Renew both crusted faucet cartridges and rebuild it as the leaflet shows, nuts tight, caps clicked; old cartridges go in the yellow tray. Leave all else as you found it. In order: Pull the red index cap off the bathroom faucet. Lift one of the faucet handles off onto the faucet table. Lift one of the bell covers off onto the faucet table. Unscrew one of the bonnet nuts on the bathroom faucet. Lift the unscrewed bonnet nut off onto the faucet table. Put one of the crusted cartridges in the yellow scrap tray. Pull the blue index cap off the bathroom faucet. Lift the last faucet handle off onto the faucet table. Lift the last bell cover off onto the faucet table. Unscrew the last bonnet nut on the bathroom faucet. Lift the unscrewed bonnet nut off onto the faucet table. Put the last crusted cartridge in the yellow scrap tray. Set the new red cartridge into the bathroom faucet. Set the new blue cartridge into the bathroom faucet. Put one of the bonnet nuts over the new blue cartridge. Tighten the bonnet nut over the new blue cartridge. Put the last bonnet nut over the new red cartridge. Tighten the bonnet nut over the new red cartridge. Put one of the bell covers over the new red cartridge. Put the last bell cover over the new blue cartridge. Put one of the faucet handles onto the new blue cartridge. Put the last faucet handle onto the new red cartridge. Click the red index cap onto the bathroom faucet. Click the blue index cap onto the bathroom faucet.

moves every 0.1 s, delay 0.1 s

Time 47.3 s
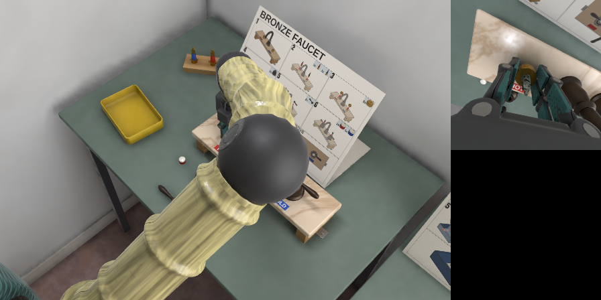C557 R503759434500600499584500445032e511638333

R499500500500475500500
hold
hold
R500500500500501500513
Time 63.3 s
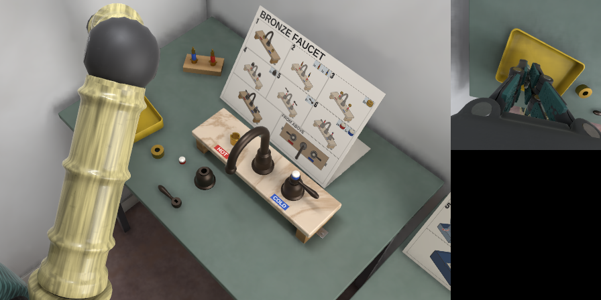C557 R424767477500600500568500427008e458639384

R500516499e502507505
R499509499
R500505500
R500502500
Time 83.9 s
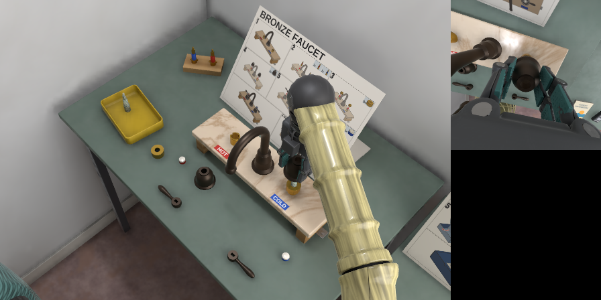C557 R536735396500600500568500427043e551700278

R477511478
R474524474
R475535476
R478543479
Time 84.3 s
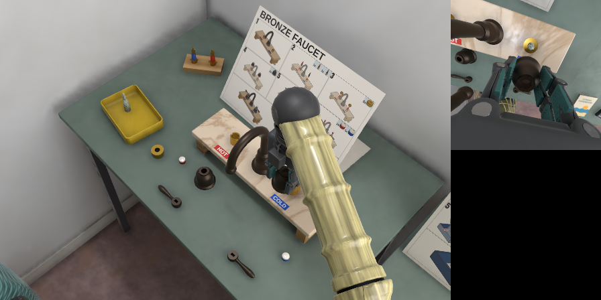C557 R528740388500600500568500426043e551707273

R480547480
R483548484
R488551489
R493548494
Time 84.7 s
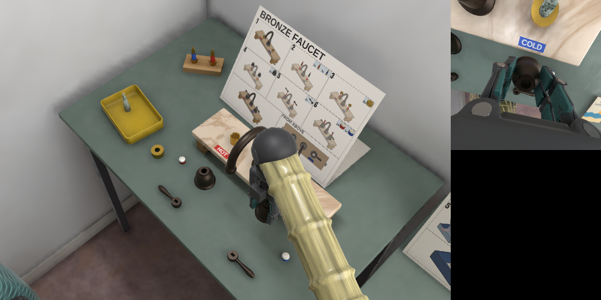C557 R520759380500600500568500426043e551720265

R496539497
R497527498
R498516499
R499509500
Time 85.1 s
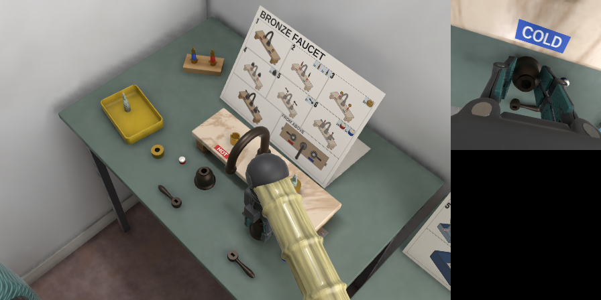C557 R518777378500600500568500427043e551725263

hold
R500501500
hold
hold
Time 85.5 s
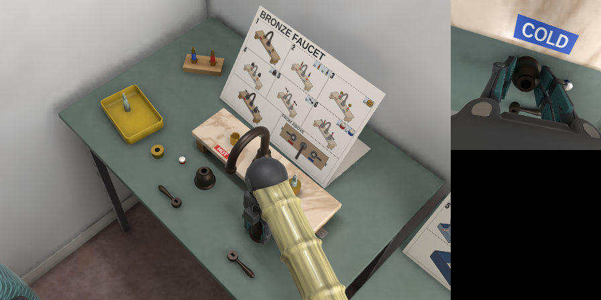C557 R518779378500600500568500427043e551725262

R500501500500500499515
hold
R499501500
hold
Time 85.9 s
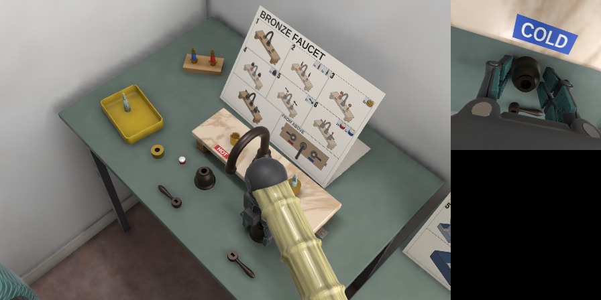C557 R518779378500600500568500427059e551725262

R499496501
R499487501
R500475501500501500500
R502463502500503500500
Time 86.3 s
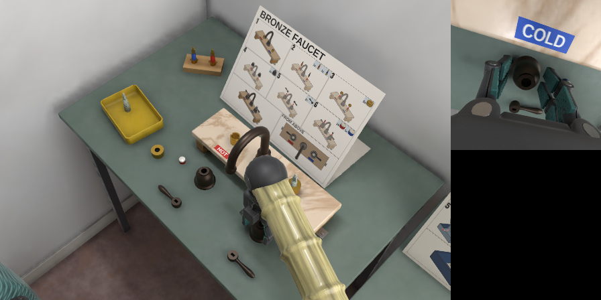C557 R518776378500600500568500427059e551725263

R506456506500510500500
R511454512499519501500
R515455516499525501500
R516457517500527500500
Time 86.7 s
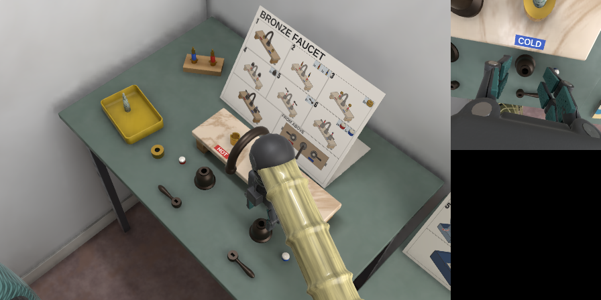C557 R521758381500600500555500417059e551718266

R517463518500529499500
R519475520500532500500
R521487521500534500500
R521494521500534500500e499483516
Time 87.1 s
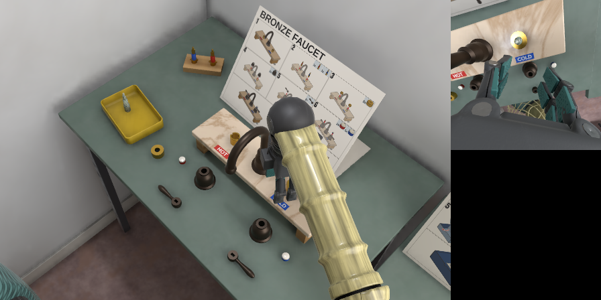C557 R529742389499600500514500401059e551706273

R518505518500529499500e500490513
R512522512500519499500e501500507
R506535506501511499500
R503540503501505499500
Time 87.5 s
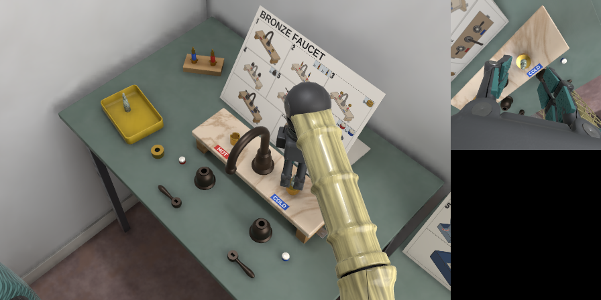C557 R537744396500600499472499404059e551702278

R501535501
R499524500501500500500
R499514500
hold
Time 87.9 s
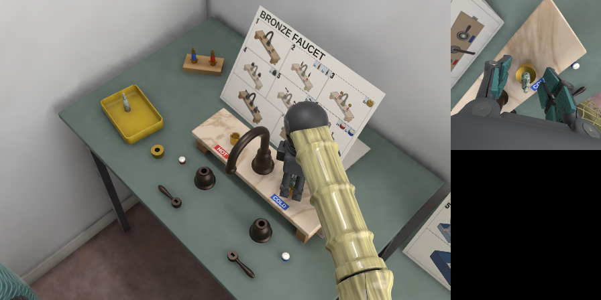C557 R538759397500600499467499406059e552706278

hold
hold
hold
R499501500500500500460
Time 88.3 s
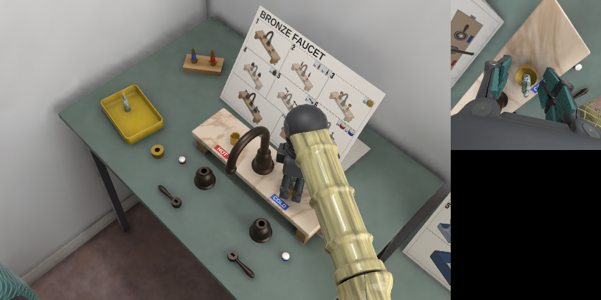C557 R538760397500600500467500405059e552706278

R499501500500500500460
R499500500500500500460
R499500500500500500466
R499500500500497500500
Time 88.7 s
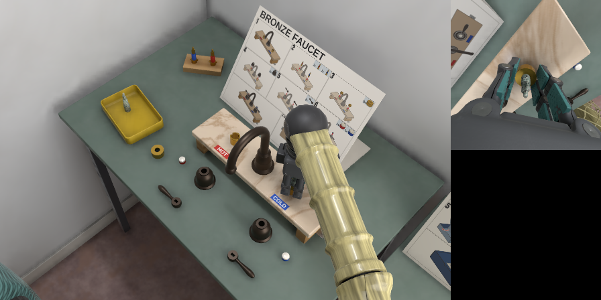C557 R537760397500600500467500405033e552706278

R499500500500479500500
R499500500499460500500
R499500500499451500500
R499500500500449500500
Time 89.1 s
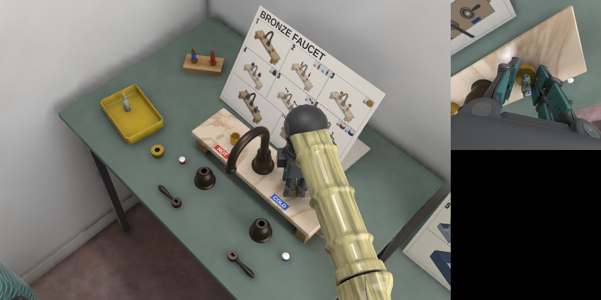C557 R537760397500600500506500400033e552706278

R499500500500450500500e500501502
R499500499499450499500
R499500499500450499500
R499500499500450499500
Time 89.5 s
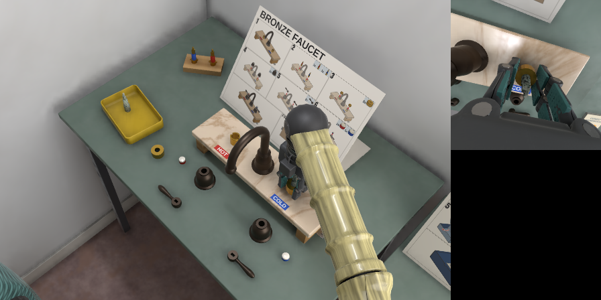C557 R537760397499600500574500432033e552706278

R499500499499450499500
R499500499499450499500e501503500
R499500499500450499500
R499500499500450500500
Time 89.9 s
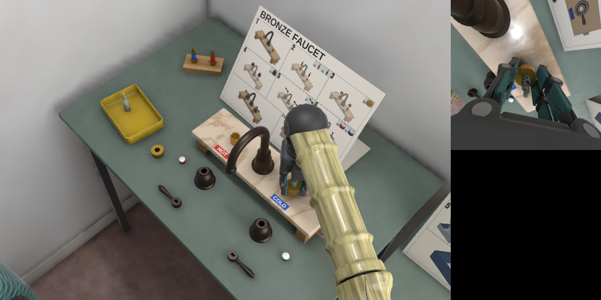C557 R537760397499600500600501502033e552707278

R499500499500450500500
R499500499500450499500
R499500499500451500500
R499500499500451500500
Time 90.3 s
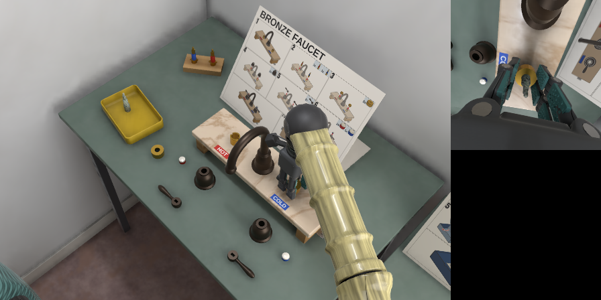C557 R537760397499600499572501570033e552707278

R500500499500450500500
R500500499500450500500
R500500500500450500500e500502501
R500500500500450500500
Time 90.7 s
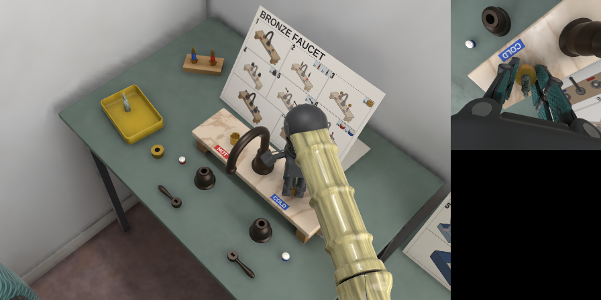C557 R537760397500600499504501600033e552707278

R500500500500458500500
R500500500500477500500
hold
hold
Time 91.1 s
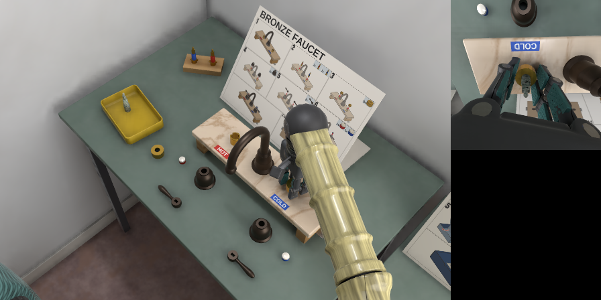C557 R537760397500600499457500590033e552707278

R500500500500500500512
hold
hold
hold
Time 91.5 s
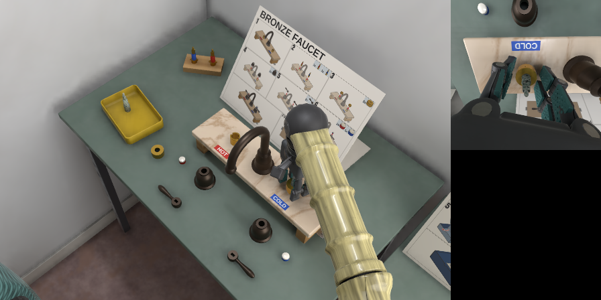C557 R537760397500600499457500590045e552707278

R499501500500502500500
R499501500500518500500
R499501500500537500500
R499500500500547500500
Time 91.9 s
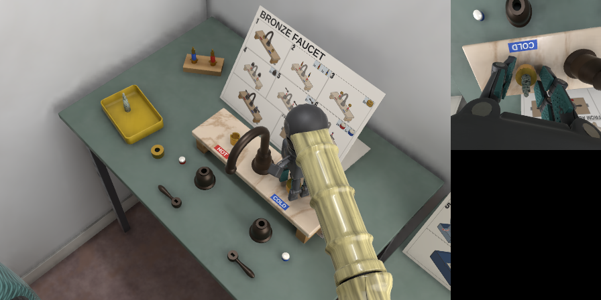C557 R537760397499600499475500597045e552707278

R499500500500550500500
R499500500500550499500e500500501
R499500500500550499500
R499501500500550500500
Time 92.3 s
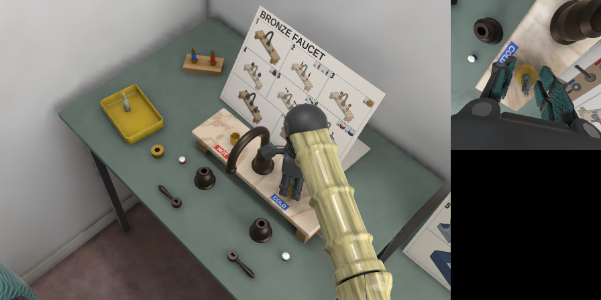C557 R537759397500600499547500588045e552707278

R499501500500549500500
R499500500500549500500
R499500500500550500500
R500501500500550500500e500501501
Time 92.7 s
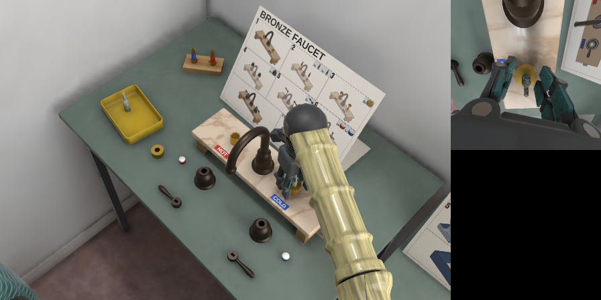C557 R537759397500600499595500532045e552706278

R500501500500550500500
R499501500500550500500
R499500500500550500500
R499500500500549500500
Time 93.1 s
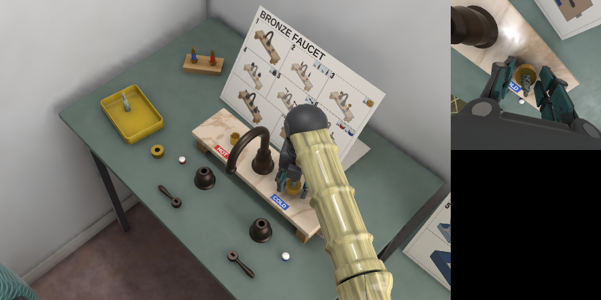C557 R537760397499600499586500449045e552706278

R500500500500549500500
R500500500500550500500e500500501
R499501500500550500500
R499501500500550499500
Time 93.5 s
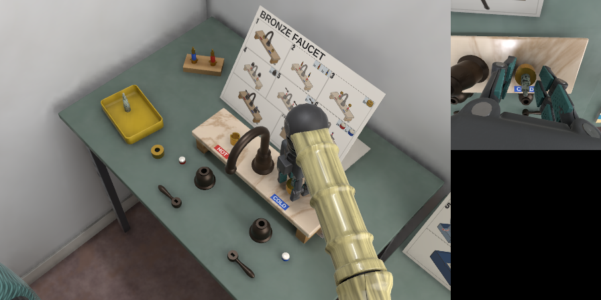C557 R537760397499600499537500407045e552706278

R499500500500550499500
R499500500500545500500
R499501500500526500500
R500501500500509500500
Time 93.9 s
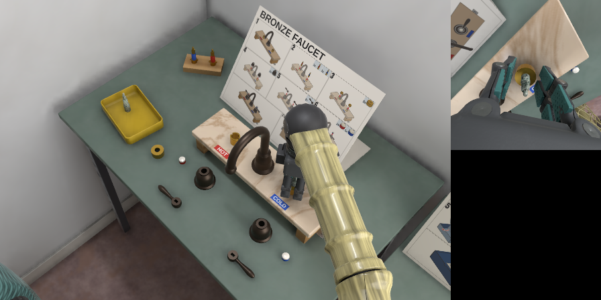C557 R537760397500600499468499405045e552705278

hold
R499500500
hold
R499500500500499500460
R499500500500499500460
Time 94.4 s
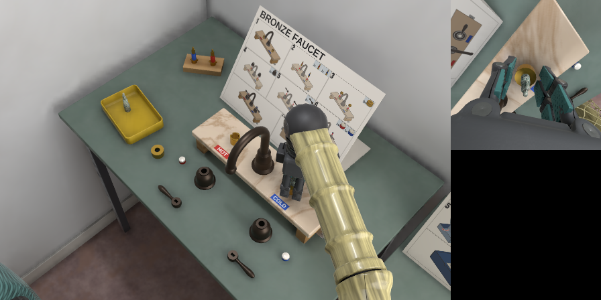C557 R537760397500600499467499406045e552705278

R499501500500500500460
R499501499500500500466
hold
R499501500500487500500e501504499
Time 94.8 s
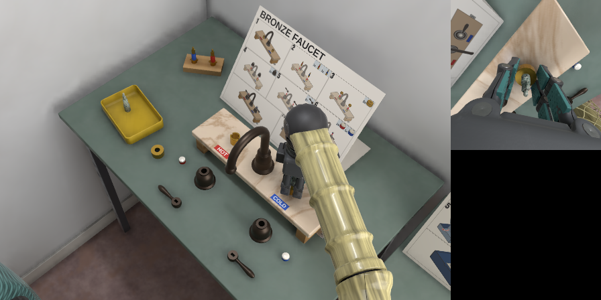C557 R537759397500600500468499405033e552705278

R499501500500467500500
R499501500500454500500
R499501500500450500500
R499501500500450500500
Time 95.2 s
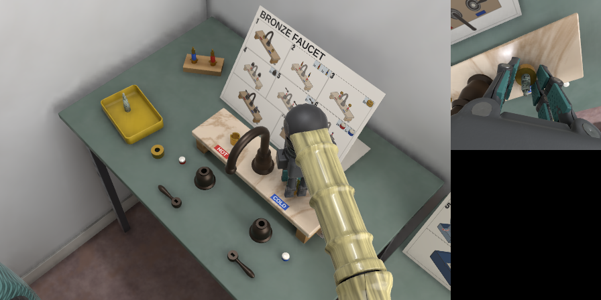C557 R537759397500600500528500404033e552706278

R499501500500450500500
R499501500500450500500
R499501500500450500500e500502502
R499501500500450500500
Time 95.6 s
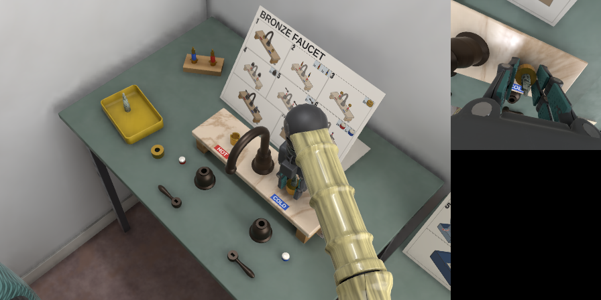C557 R537759397500600500586500449033e552706278

R499501500500451500500
R499501500500451500500
R499501500500450500500
R499501500500450500500
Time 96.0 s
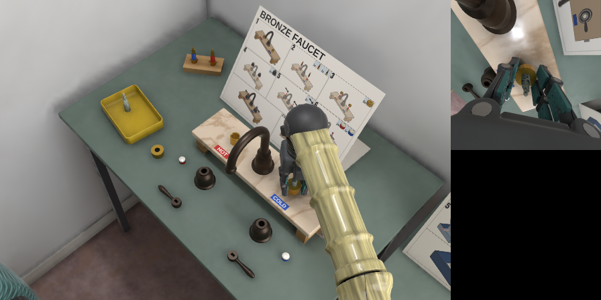C557 R537759397500600500598500522033e552706278

R499501500500450500500e501504500
R499501500500450500500
R499501500500450500500
R499501500500450500500
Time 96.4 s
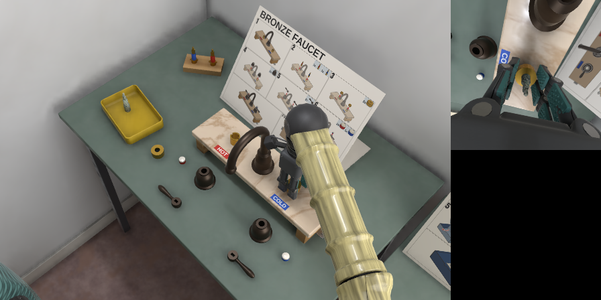C557 R537759397499600500563501577033e552707278

R499501500500450500500
R499501500500450500500
R499501500500450500500
R499501500500453500500
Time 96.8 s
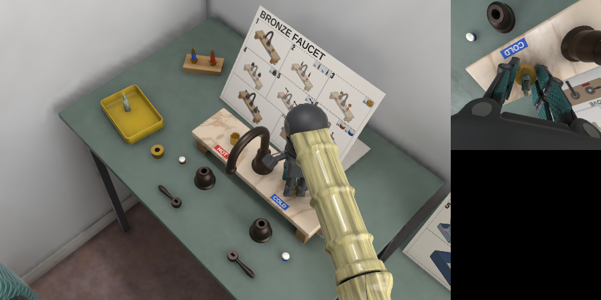C557 R537759397499600500493500600033e552707278

R499501500500469500500
hold
R499501500500498500500
hold
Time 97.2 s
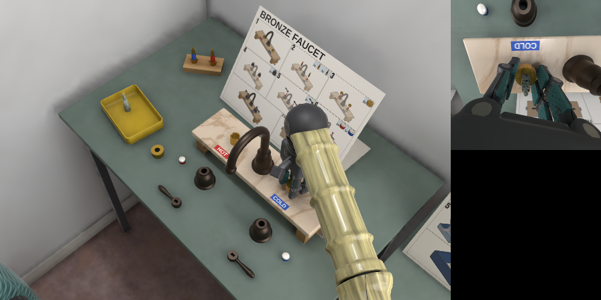C557 R537759397499600499457500590033e552707278

R499501500500500500512
hold
hold
R499500500
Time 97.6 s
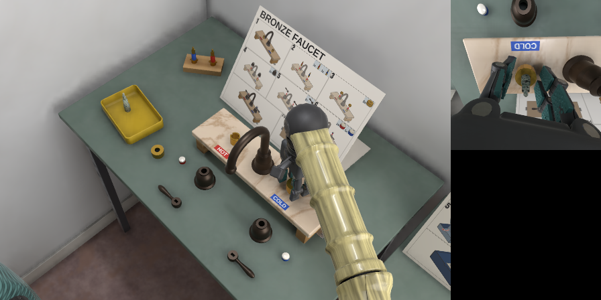C557 R537759397499600499457500590045e552707278

R499500500500502500500
R499500500500519500500
R499500500500539499500e500501500
R499501500500548499500
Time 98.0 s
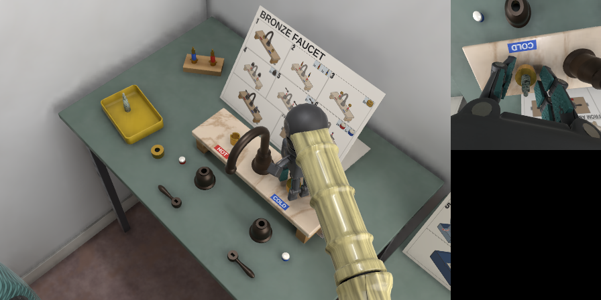C557 R537759397500600499485500599045e552707278

R499501500500549500500
R500500500500550500500
R500500500500550500500
R499501500500550500500
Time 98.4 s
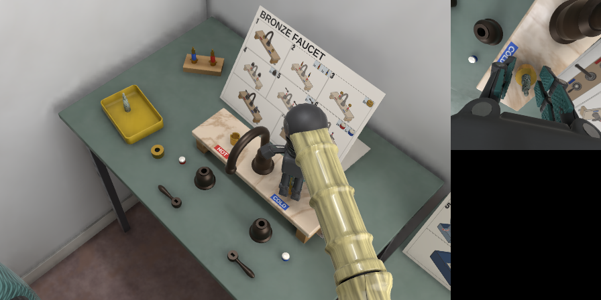C557 R537759397500600499549501587045e552707278

R499501500500550500500e500500500
R499500500500549500500
R499500500500549500500
R499500500500550500500
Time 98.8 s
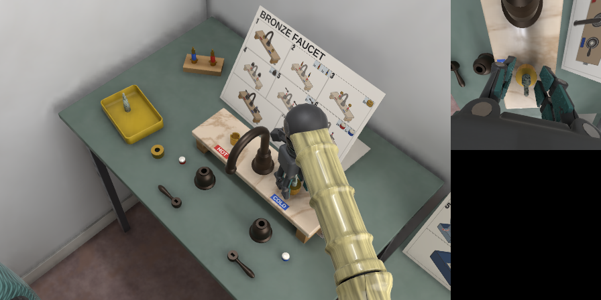C557 R537759397500600499595501530045e552707278

R499501500500550500500
R500501500500550500500e500501501
R500501500500550500500
R500501500500550500500
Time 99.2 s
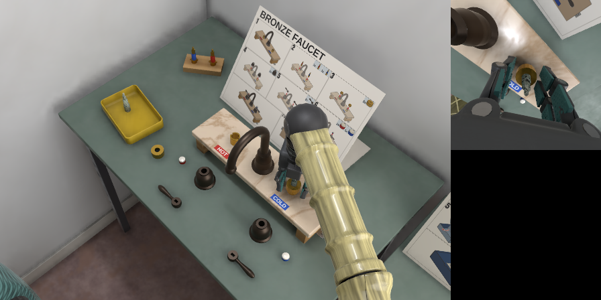C557 R537759397499600500590500456045e552706278

R499500500500549500500
R499500500500549500500
R499500500500550500500
R499500500500550500500e500500501
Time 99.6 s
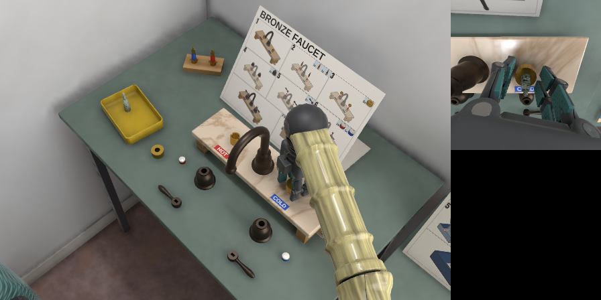C557 R537759397499600500536500407045e552706278

R499501500500550500500
R500501500500544500500
R500500500500525500500
hold
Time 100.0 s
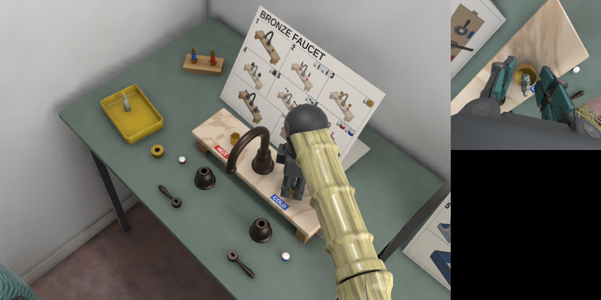C557 R537759397499600500469500405045e552706278

R499501500
hold
R499501500500500500460
R499500500500500500460
R499500500500500500460
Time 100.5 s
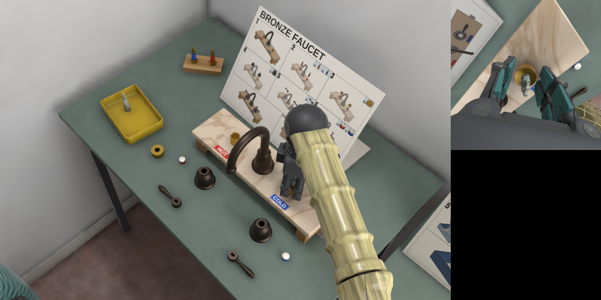C557 R537759397499600500467499406036e552706278

R499500500500500500490
R499500500500493500490
R499500500500474500490
R499500500500458499500
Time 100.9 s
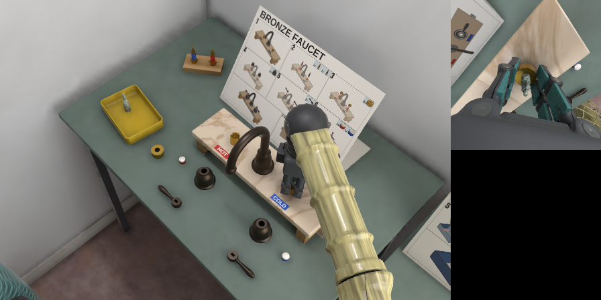C557 R537759397499600500471500404033e552706278

R499500500500452499500
R499500500500450500500e501504500
R499500500500450500500
R499500500500450500500
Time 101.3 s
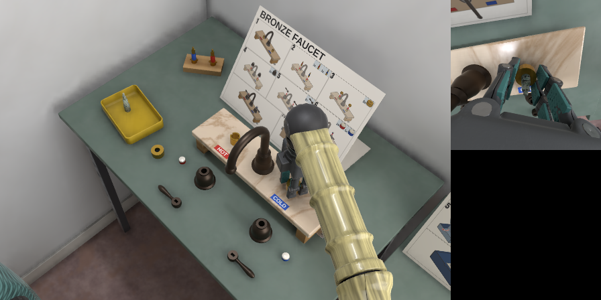C557 R537759397500600500538500408032e552706278

R499500500500450500500
R499500500500450500500
R499500500500450500500
R499500500500450500500
